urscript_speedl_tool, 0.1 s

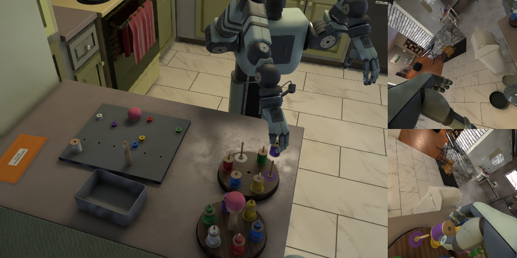R 245 742 785, 0 100 0, 25 0 -97, 25, tips 12 20 104, 20 58 105, 5 57 105, -8 36 47. L 513 630 990, 0 100 0, -38 0 92, 81, tips 13 10 103, 18 -89 104, 3 -89 105, -11 -90 102. Base. Camera 910, 0 66 75, 100 0 0

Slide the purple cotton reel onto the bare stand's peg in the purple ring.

speedl(in_tool([-0.003, -0.007, 0.079, -0.09, 0.06, 0.00]), a=5) # right
rq_move(222) # right
set_thumb([0.000, 0.000, 0.000]) # right
set_index([0.000, 0.000, 0.000]) # right
set_middle([0.000, 0.000, 0.000]) # right
set_ring([0.000, 0.000, 0.000]) # right
speedl(in_tool([0.000, 0.000, 0.000, 0.00, 0.00, 0.00]), a=5) # left
rq_move(0) # left
set_thumb([0.000, 0.000, 0.000]) # left
set_index([0.000, 0.000, 0.000]) # left
set_middle([0.000, 0.000, 0.000]) # left
set_ring([0.000, 0.000, 0.000]) # left
set_base([0.000, 0.000, 0.00])
